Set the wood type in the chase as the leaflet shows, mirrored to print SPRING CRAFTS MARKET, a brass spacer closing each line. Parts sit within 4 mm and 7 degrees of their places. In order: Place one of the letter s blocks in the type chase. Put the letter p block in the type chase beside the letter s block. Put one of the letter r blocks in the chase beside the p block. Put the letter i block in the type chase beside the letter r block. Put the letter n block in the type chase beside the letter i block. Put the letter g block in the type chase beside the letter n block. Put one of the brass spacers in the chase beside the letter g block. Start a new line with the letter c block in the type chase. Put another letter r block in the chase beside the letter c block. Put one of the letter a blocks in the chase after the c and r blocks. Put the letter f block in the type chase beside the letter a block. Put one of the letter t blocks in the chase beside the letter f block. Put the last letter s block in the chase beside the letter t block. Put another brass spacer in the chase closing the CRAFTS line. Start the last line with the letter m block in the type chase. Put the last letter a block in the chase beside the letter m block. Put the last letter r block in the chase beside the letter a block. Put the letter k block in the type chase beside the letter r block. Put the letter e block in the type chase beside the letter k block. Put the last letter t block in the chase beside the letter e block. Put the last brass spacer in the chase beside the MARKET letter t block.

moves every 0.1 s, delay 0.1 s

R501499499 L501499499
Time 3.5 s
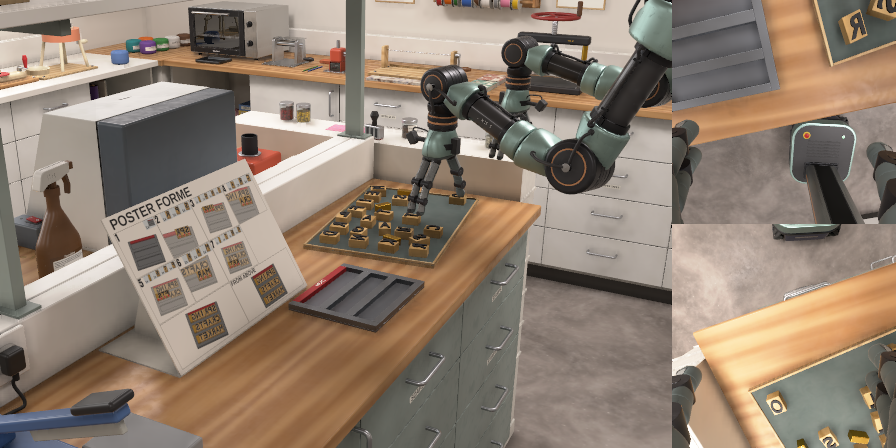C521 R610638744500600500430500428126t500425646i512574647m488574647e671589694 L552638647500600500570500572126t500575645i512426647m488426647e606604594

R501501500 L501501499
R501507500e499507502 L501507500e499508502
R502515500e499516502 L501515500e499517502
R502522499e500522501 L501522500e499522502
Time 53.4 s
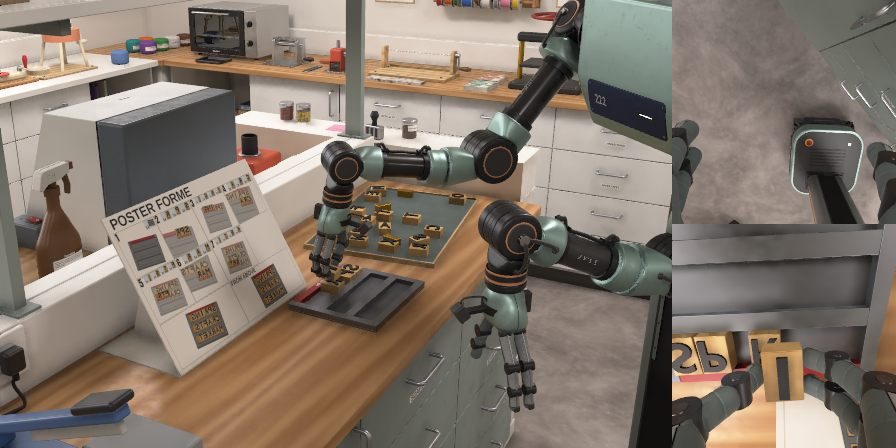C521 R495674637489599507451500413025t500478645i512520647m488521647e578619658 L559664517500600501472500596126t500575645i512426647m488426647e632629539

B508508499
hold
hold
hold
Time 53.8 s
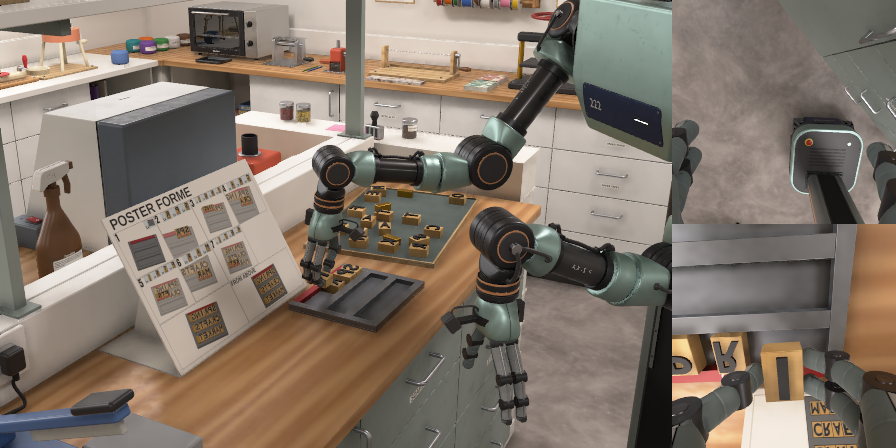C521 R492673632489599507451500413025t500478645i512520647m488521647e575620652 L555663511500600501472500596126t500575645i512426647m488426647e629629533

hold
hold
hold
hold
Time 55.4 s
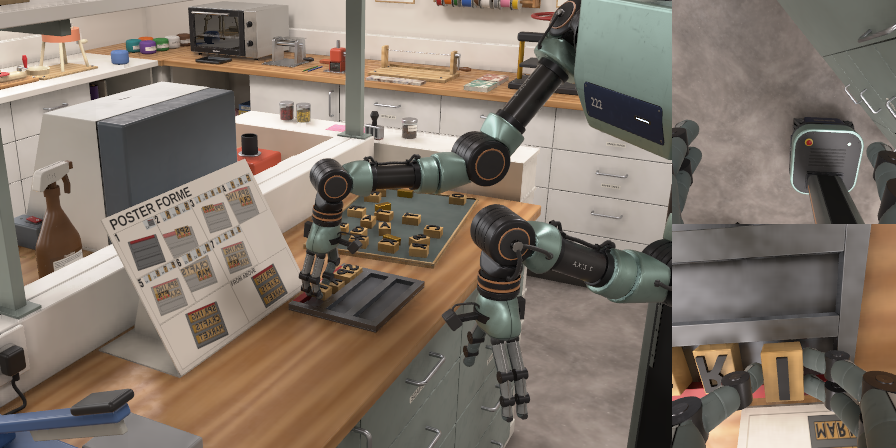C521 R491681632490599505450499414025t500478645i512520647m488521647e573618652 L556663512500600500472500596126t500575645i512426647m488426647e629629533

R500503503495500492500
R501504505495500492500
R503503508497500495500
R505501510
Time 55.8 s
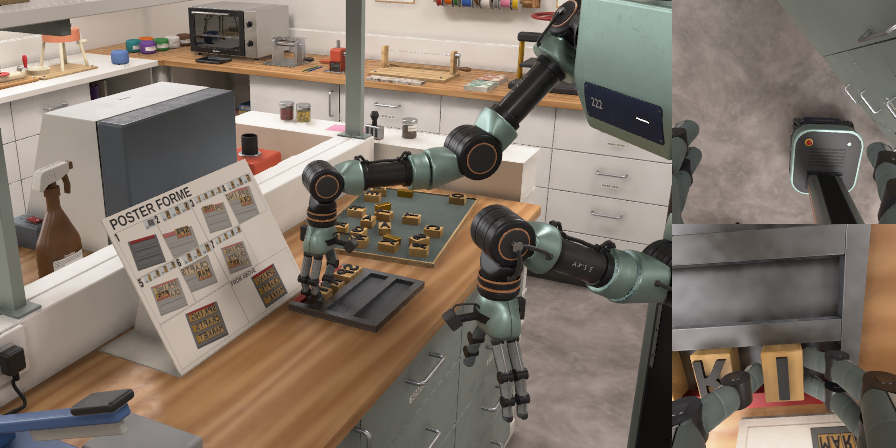C521 R491683632499600500450499414025t500478645i512520647m488521647e569615653 L556663512500600500472500596126t500575645i512426647m488426647e629629533

R507499511
R507499510
R505499508
R503499504
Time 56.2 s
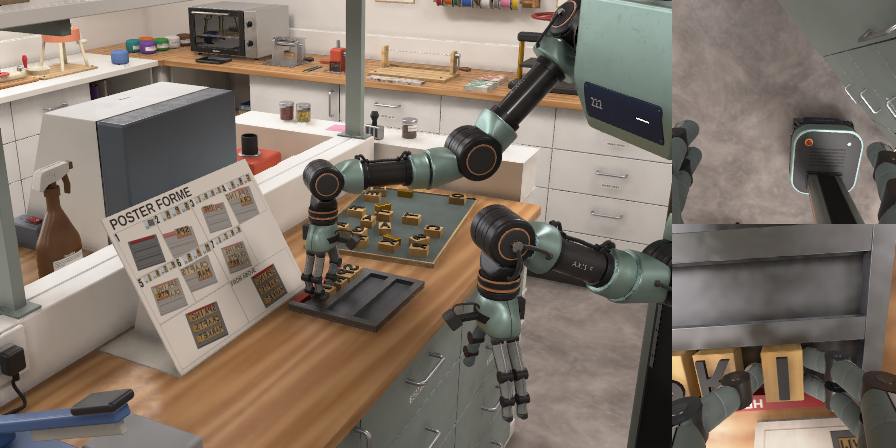C521 R493683636500600499450499414025t500478645i512520647m488521647e570617657 L556663512500600500472500596126t500575645i512426647m488426647e629629533

hold
hold
hold
hold
hold
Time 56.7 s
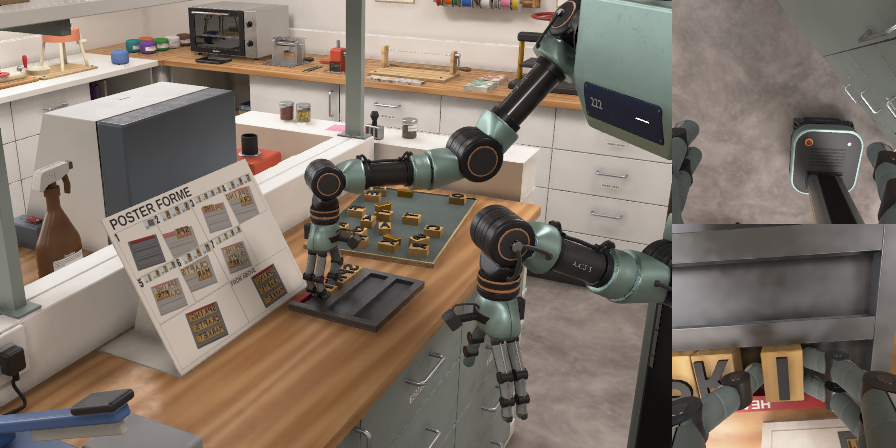C521 R494683637500600499450499414025t500478645i512520647m488521647e571617657 L556663512500600500472500596126t500575645i512426647m488426647e629629533

hold
R501499499
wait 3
R501498500t500505499i500496499m500496499
R501497501t500499500i500499500m500499500
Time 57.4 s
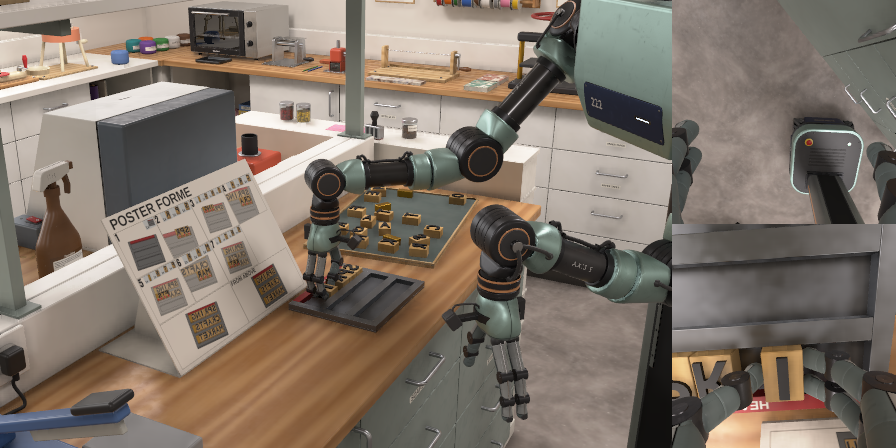C521 R494683637500600499450499414025t500478645i512520647m488521647e571617657 L556663512500600500472500596126t500575645i512426647m488426647e629629533

Rt500499500i500502500m500502500
R501498501t500498500i500503500m500503500
R501496500t500498500i500504500m500504500
R501492500
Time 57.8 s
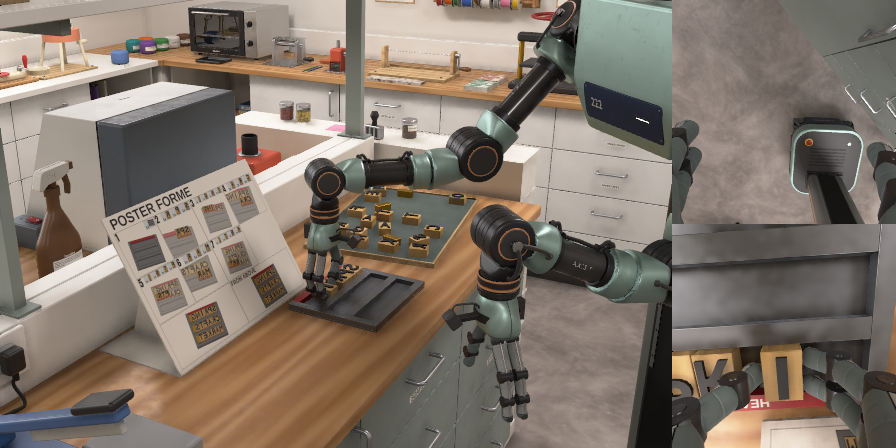C521 R494683637500600499450499414029t500476646i512522647m488522647e571617657 L556663512500600500472500596126t500575645i512426647m488426647e629629533

R501485500
R502479501
R503479506500496500500
R505483512500491500500
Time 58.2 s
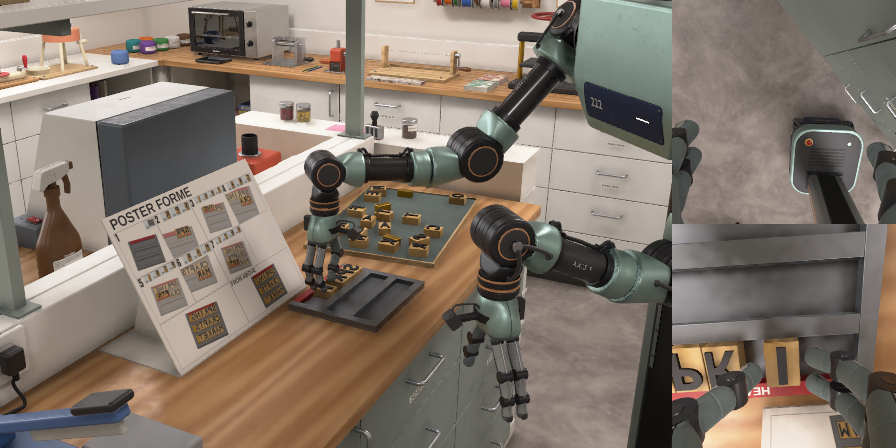C521 R494677637500600499450499414034t500474646i512525647m488525647e571618657 L556663512500600500472500596126t500575645i512426647m488426647e629629533

R507490522500483500500
R509495532500476500500
R513499542500468500500
R515499550500460500500
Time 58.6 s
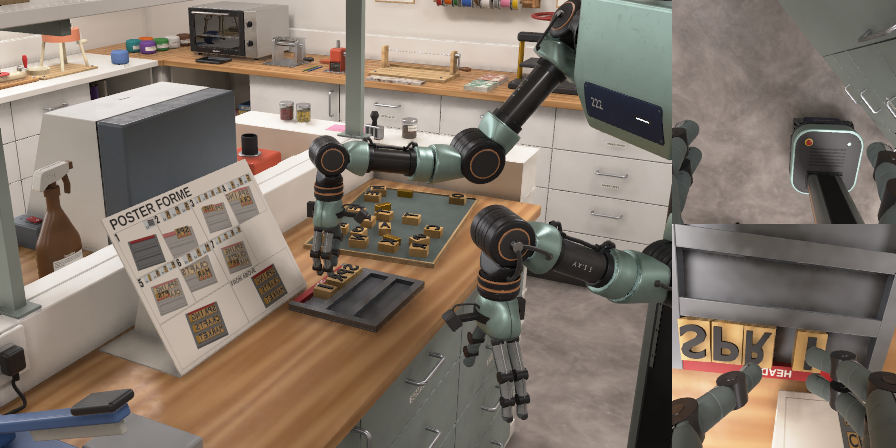C521 R496673645500600499471499404034t500474646i512525647m488525647e574620664 L556663512500600500472500596126t500575645i512426647m488426647e629629533

R516499554501457500500
R516499554501457500500
R517499554500456500500
R516499554500456500500
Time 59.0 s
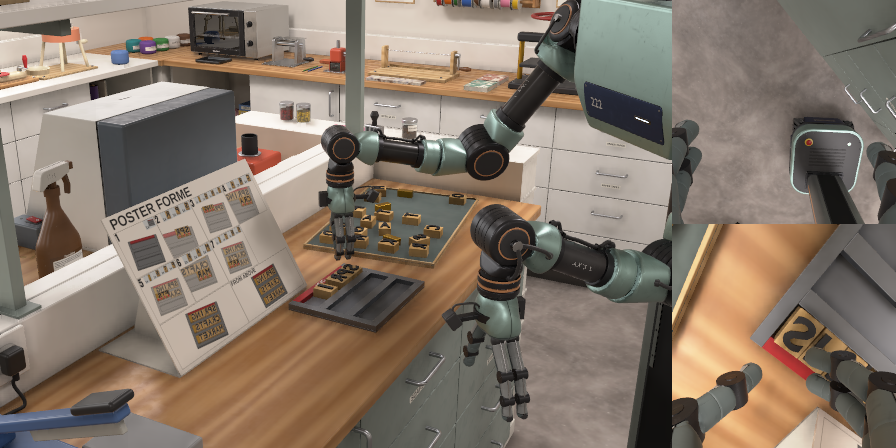C521 R503673667500600500530500405034t500474646i512525647m488525647e580623682 L556663512500600500472500596126t500575645i512426647m488426647e629629533

R516499554500456500500
R516499553500458500500
R514499545500464500500
R512499536500470500500
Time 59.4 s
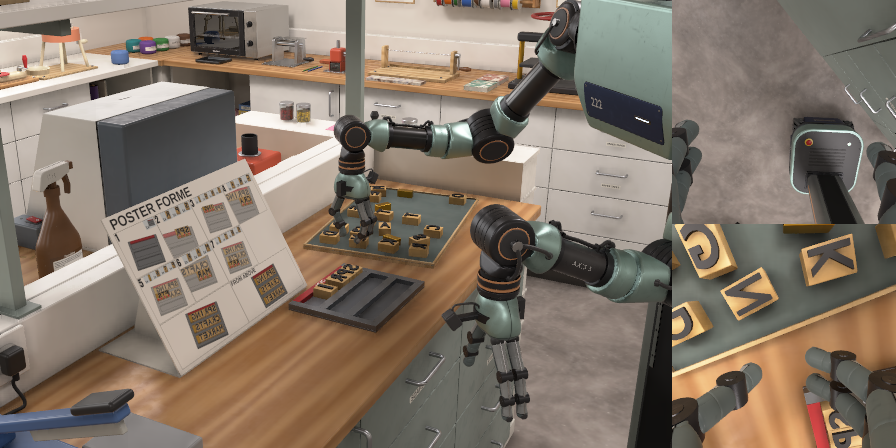C521 R509673690500600500580500441034t500474646i512525647m488525647e588619703 L556663512500600500472500596126t500575645i512426647m488426647e629629533

R508499525500479500500
R505498515500487500500
R503499507500494500500
R502499502
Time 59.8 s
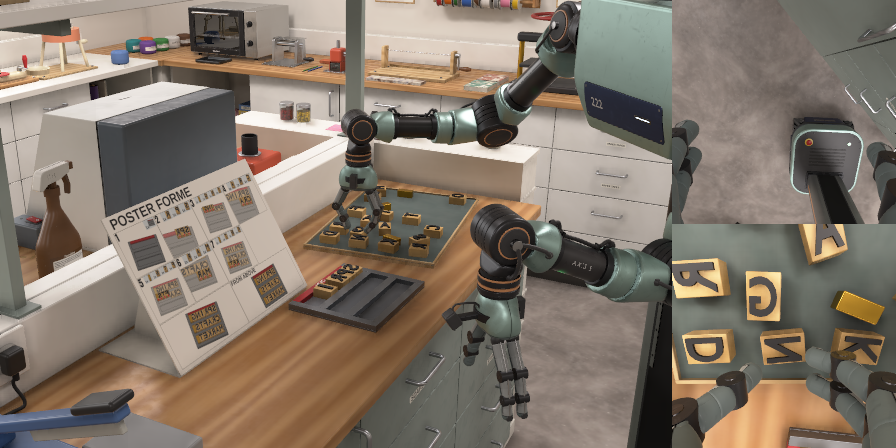C521 R513673702500600500595500470034t500474646i512525647m488525647e591614713 L556663512500600500472500596126t500575645i512426647m488426647e629629533

hold
hold
Rt500492500i500508500m500508500
hold
hold
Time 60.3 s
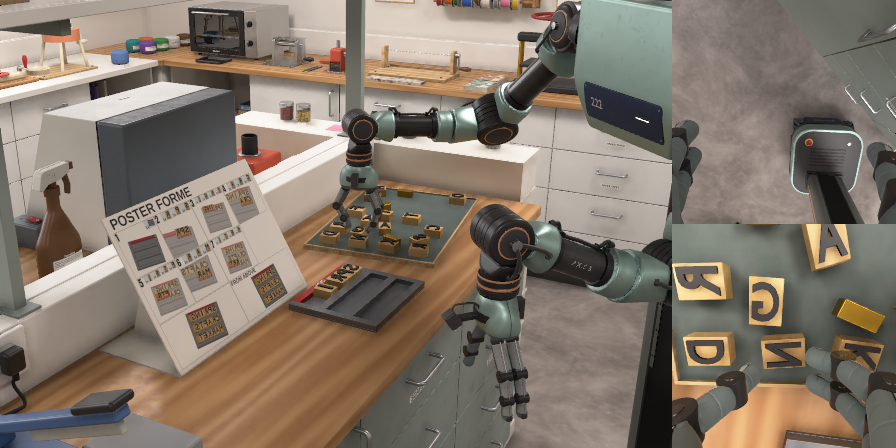C521 R513673702500600500596500472036t500473646i512526647m488526647e592613714 L556663512500600500472500596126t500575645i512426647m488426647e629629533

hold
hold
hold
R501499500500499500500
R502501501
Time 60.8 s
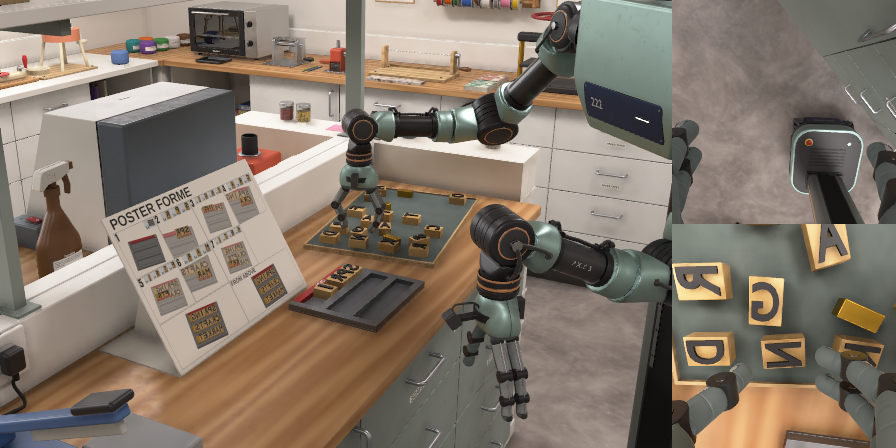C521 R513673702500600500596500471050t500466646i512533647m488533647e592613714 L556663512500600500472500596126t500575645i512426647m488426647e629629533

R502504502
R502507501500500501500
R502510500
R502513500
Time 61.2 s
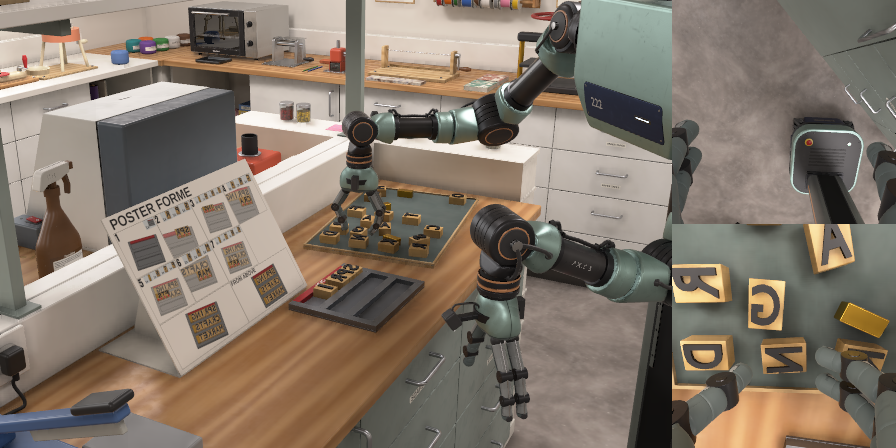C521 R513675703500600500596500472050t500466646i512533647m488533647e592614714 L556663512500600500472500596126t500575645i512426647m488426647e629629533

R501512500
R501509499
R501505499
hold
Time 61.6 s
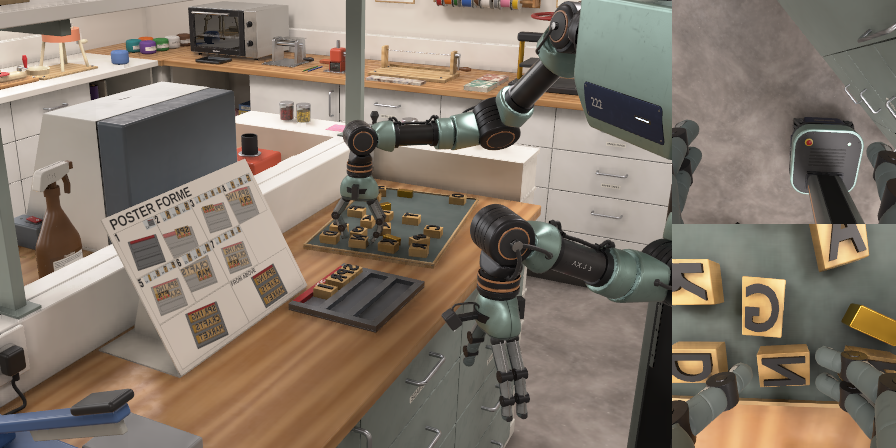C521 R513680703500600500596500472050t500466646i512533647m488533647e592615712 L556663512500600500472500596126t500575645i512426647m488426647e629629533

hold
hold
R501499500t500505500i500494500m500494500
R501500500
Rt500506500
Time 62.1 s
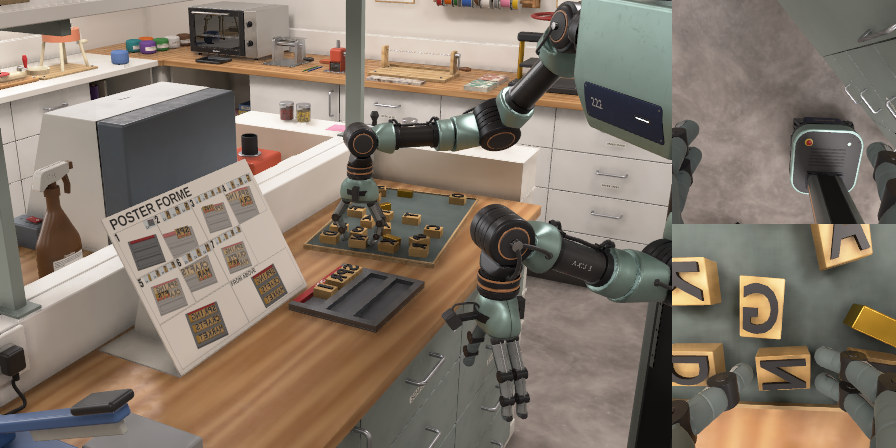C521 R513681703500600500596500472049t500467646i512532647m488532647e592616711 L556663512500600500472500596126t500575645i512426647m488426647e629629533

Rt500506500i500494500m500494500
Rt500501500i500494500m500494500
Rt500503499i500497499m500497499
R501497500t500507498i500495498m500495498
R501494500t500512497i500494498m500494498
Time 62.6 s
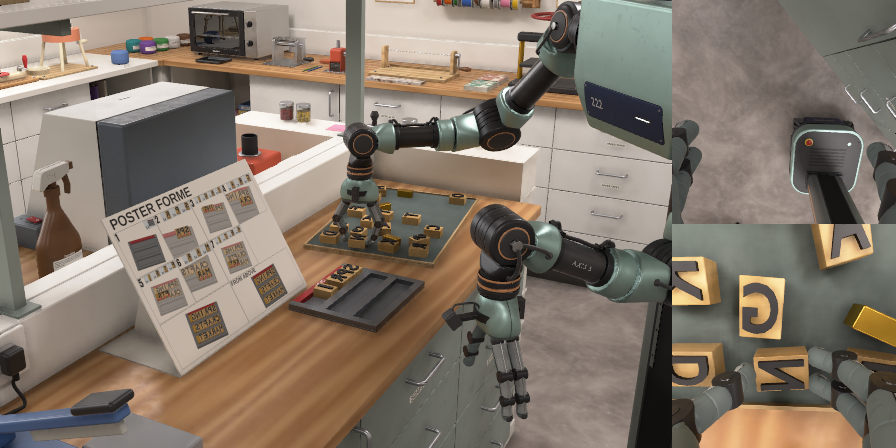C521 R513681703500600500596500472039t500470646i512526647m488526647e592616711 L556663512500600500472500596126t500575645i512426647m488426647e629629533

R501489500t500512497i500493498m500493498
R501484500t500512497i500492498
R501482500m500492498
R501482499
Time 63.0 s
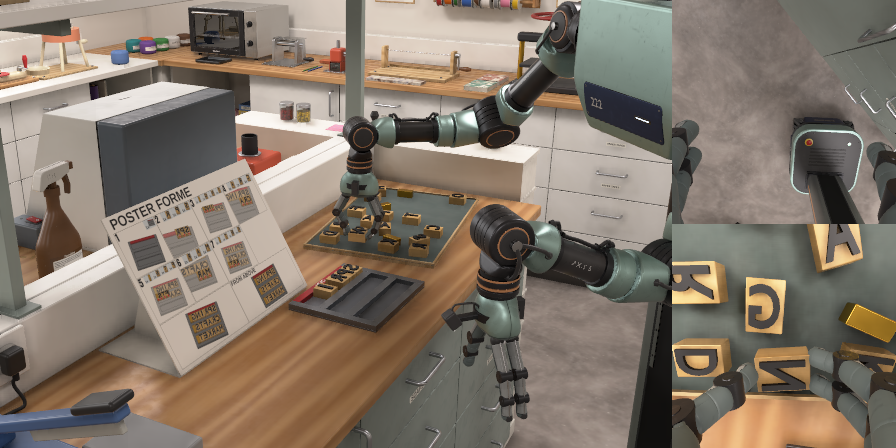C521 R513676703500600500596500472038t500472646i512526647m488526647e592614713 L556663512500600500472500596126t500575645i512426647m488426647e629629533

R500485494
R498488488
R497493479501502501500
R495496469501503502500
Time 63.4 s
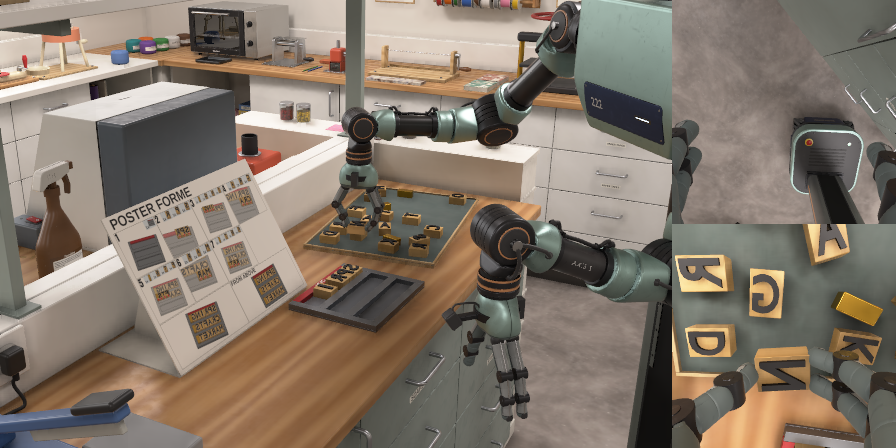C521 R512671700499600500596501472037t500472646i512526647m488526647e591613714 L556663512500600500472500596126t500575645i512426647m488426647e629629533

R495499459501504502500
R495499450501504502500
R496499445501504502500
R497499442501505503500
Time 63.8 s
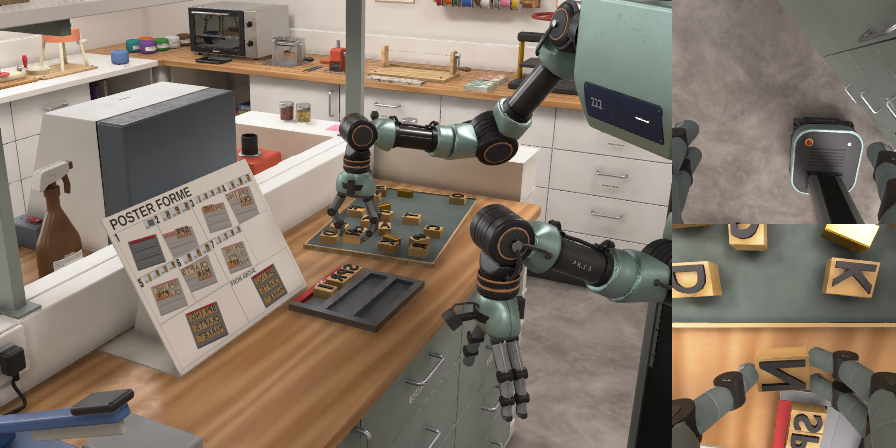C521 R509671682497600502594504467037t500472646i512526647m488526647e589621701 L556663512500600500472500596126t500575645i512426647m488426647e629629533

R496499443501505503500
R494500444501505502500
R490500445501505502500
R486500445501505503500
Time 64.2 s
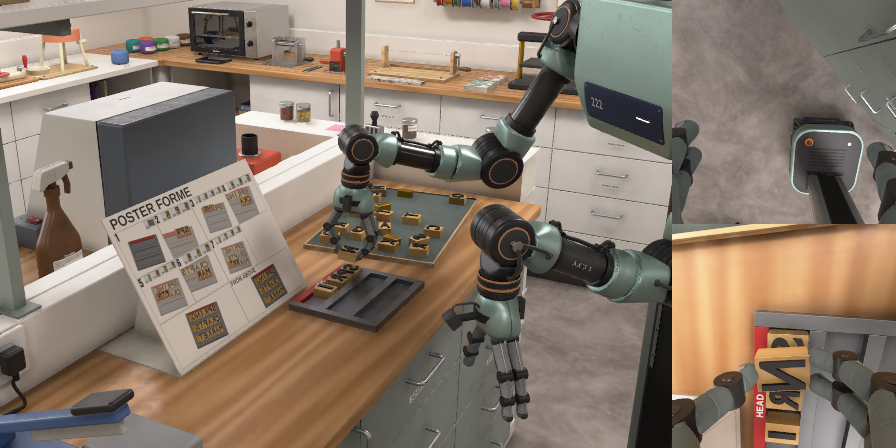C521 R507671661494600503592507461037t500472646i512526647m488526647e587627678 L556663512500600500472500596126t500575645i512426647m488426647e629629533

R480499449501505503500
R476499453501504502500
R476499464500503502500
R479499474500503502500
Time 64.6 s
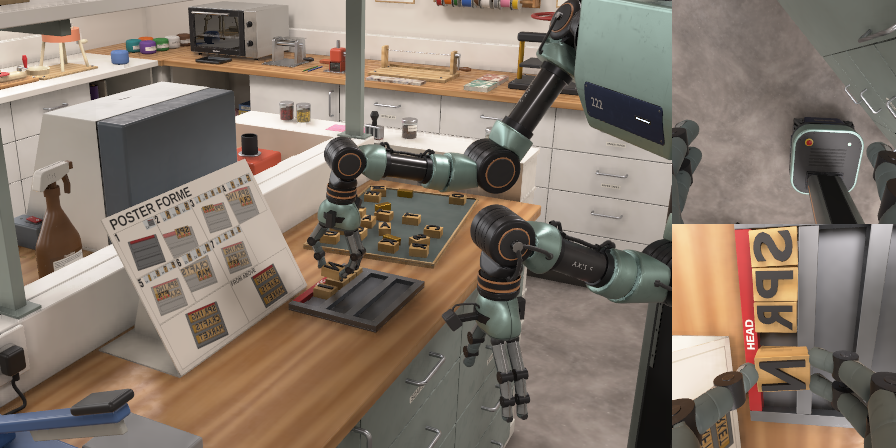C521 R497671636491599506588511454037t500472646i512526647m488526647e580624657 L556663512500600500472500596126t500575645i512426647m488426647e629629533

R484499484500503502500
R490499490
R495499496
hold
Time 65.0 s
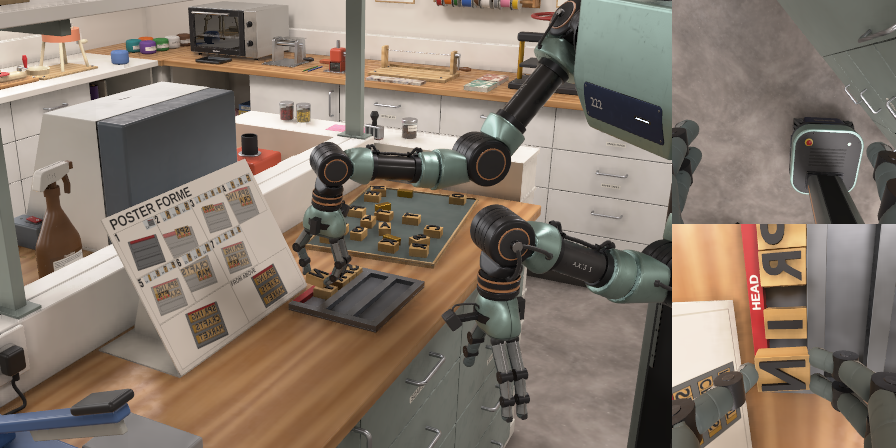C521 R490671630489599506586512451037t500472646i512526647m488526647e573618650 L556663512500600500472500596126t500575645i512426647m488426647e629629533

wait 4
R501499501
hold
R501499501
hold
R501499501
R501500501
R501502501500500501500
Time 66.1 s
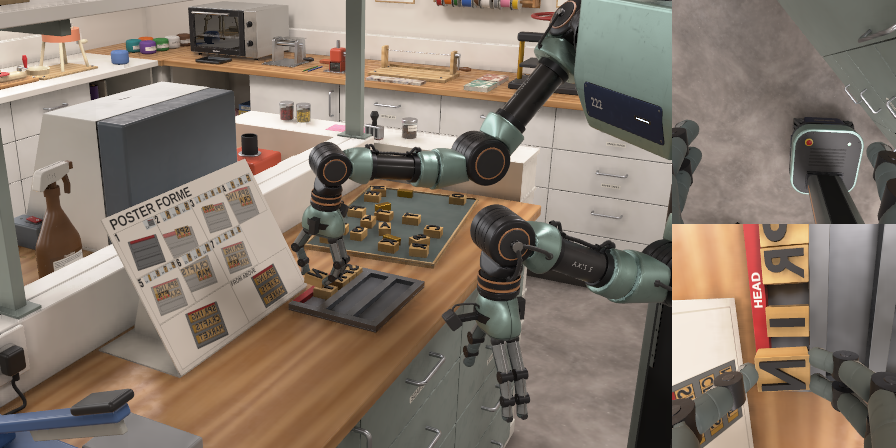C521 R490672630489599506586512451037t500472646i512526647m488526647e573617650 L556663512500600500472500596126t500575645i512426647m488426647e629629533

R501505500499501502500
R502510500
R502513501499500501500
R501514501
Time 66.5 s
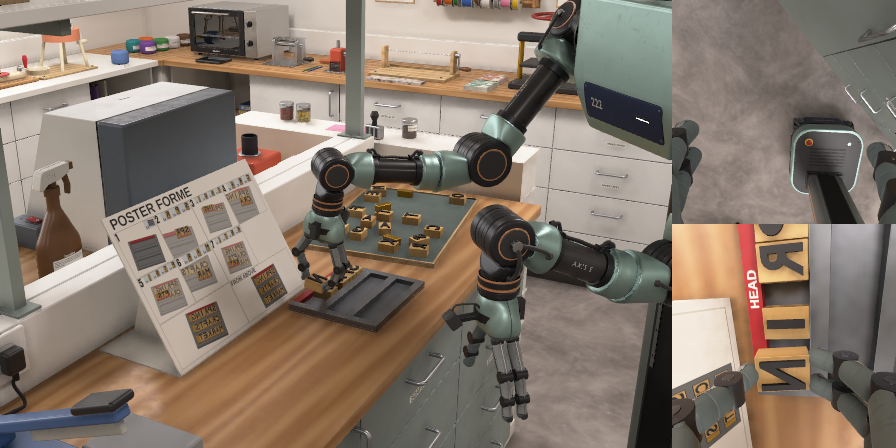C521 R490675630488599505586513451037t500472646i512526647m488526647e574618650 L556663512500600500472500596126t500575645i512426647m488426647e629629533

R501513500
R502508500
R504502500
R502500501498500497500
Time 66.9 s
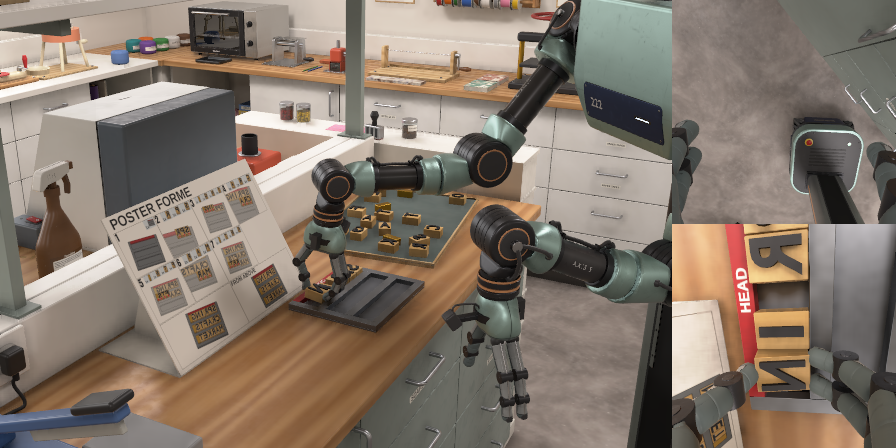C521 R490680630487599505586513451037t500472646i512526647m488526647e574618651 L556663512500600500472500596126t500575645i512426647m488426647e629629533

R501501503496500493500
R502501508496500492500
R505502513497500494500
R506501514498500497500
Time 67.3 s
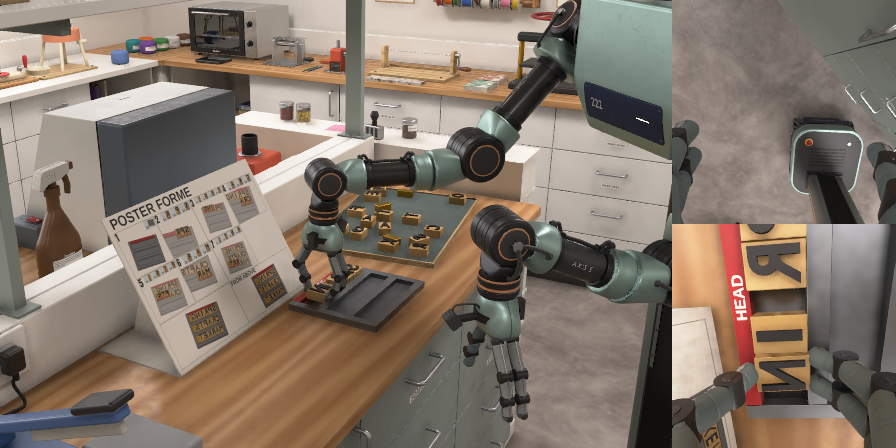C521 R491681631495600501587505450037t500472646i512526647m488526647e571616652 L556663512500600500472500596126t500575645i512426647m488426647e629629533

R508500513
R506499509
R504499505
hold
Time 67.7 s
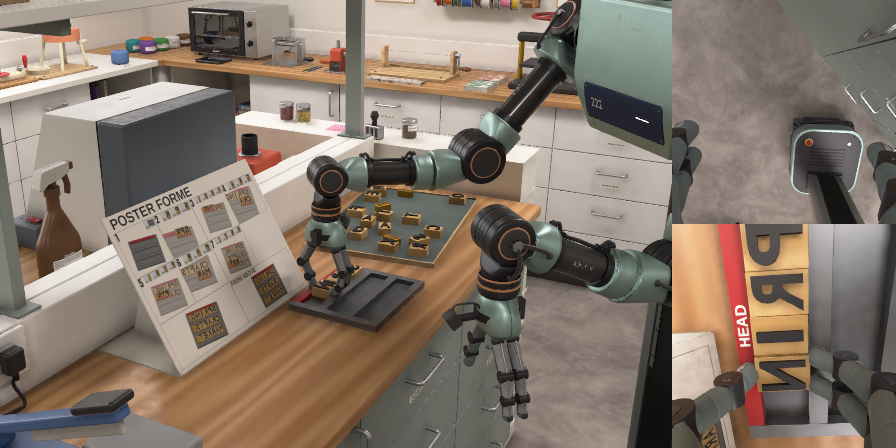C521 R493681636498600499587502450037t500472646i512526647m488526647e572618656 L556663512500600500472500596126t500575645i512426647m488426647e629629533

R501499501
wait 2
Rt500508498i500494499m500494499
Rt500503500i500498500m500498500
R501498500t500499500i500501500m500501500
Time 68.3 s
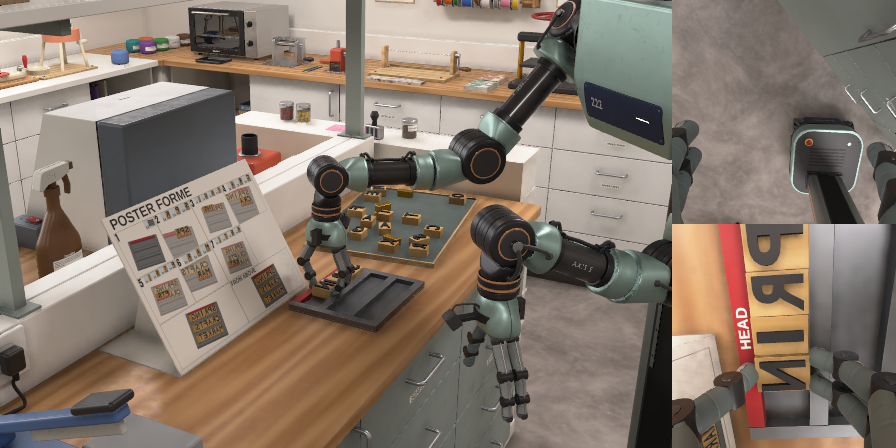C521 R494681636498600499587502450038t500472646i512526647m488526647e572618657 L556663512500600500472500596126t500575645i512426647m488426647e629629533

Rt500498500i500502500m500502500
R501496501t500497500i500503500m500503500
R501494501i500503500m500503500
R501489500
R502484501
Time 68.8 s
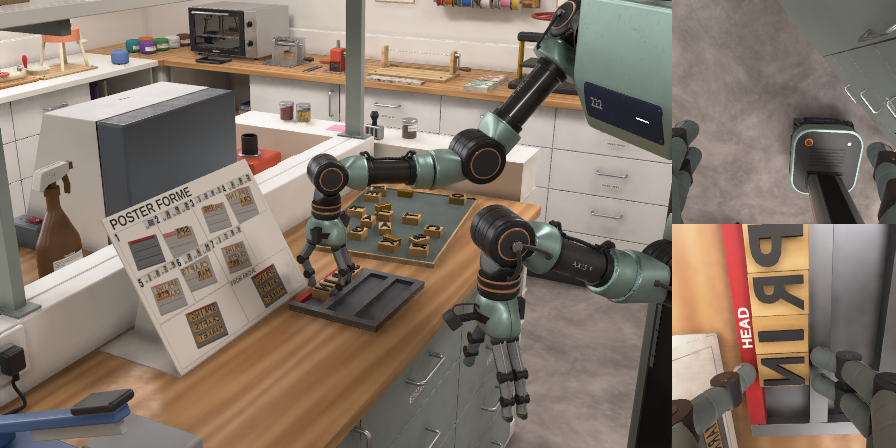C521 R493680637498600499587502450044t500469646i512529647m488529647e572618657 L556663512500600500472500596126t500575645i512426647m488426647e629629533

R505482504500503500500
R510485509500506500500
R516490517500511499500
R521495527500516499500
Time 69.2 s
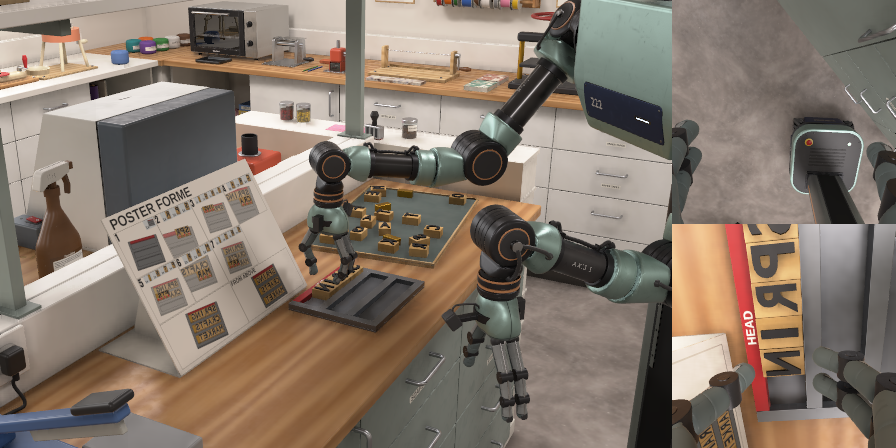C521 R495674638497600499585502447045t500468646i512530647m488531647e574620658 L556663512500600500472500596126t500575645i512426647m488426647e629629533

R524498538500522500500
R525500547500527499500
R522500554500529499500
R517499558500530499500
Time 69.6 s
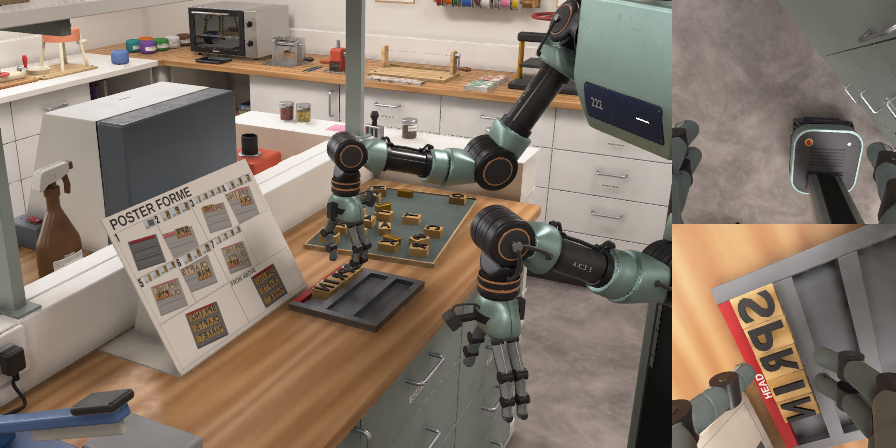C521 R505673653498600500564501423045t500468646i512531647m488531647e583626672 L556663512500600500472500596126t500575645i512426647m488426647e629629533

R511499560500530499500
R507499562500531499500
R505499561500531500500
R504499561500531500500
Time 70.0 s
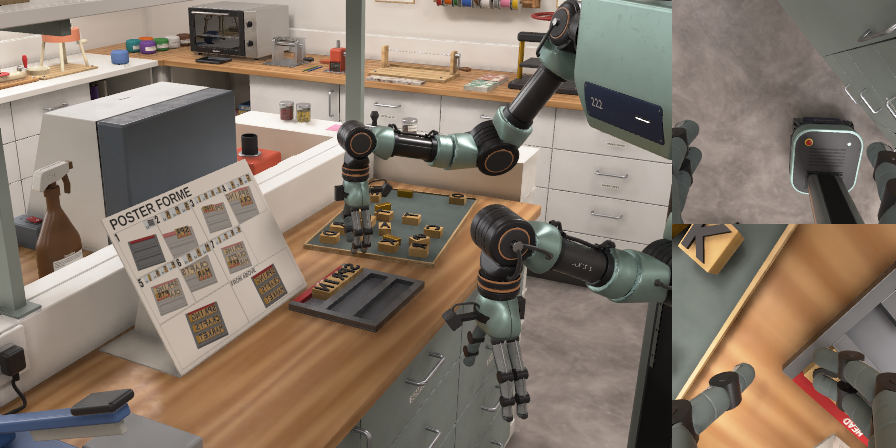C521 R510673678499600501526501403045t500468646i512531647m488531647e588623695 L556663512500600500472500596126t500575645i512426647m488426647e629629533

R504499559499529500500
R504499557499528500500
R505499547500524500500
R506499538500520500500
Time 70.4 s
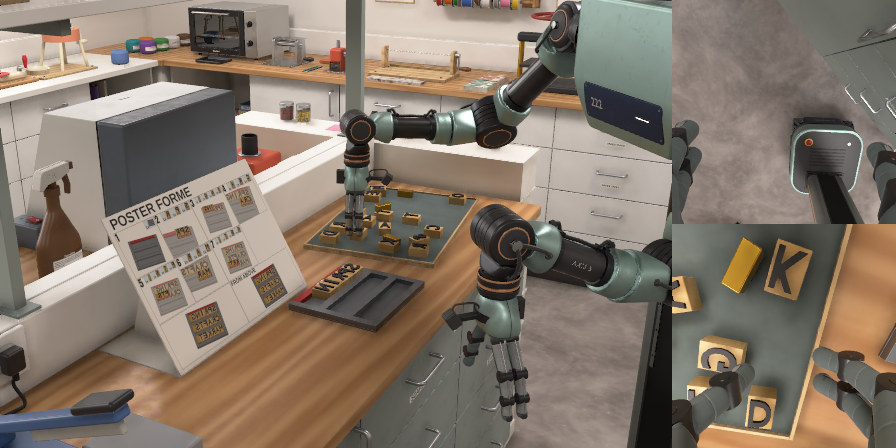C521 R511673703500600500483500402045t500468646i512531647m488531647e591613714 L556663512500600500472500596126t500575645i512426647m488426647e629629533

R505498525500513500500
R504498517500509500500
R503498507
hold
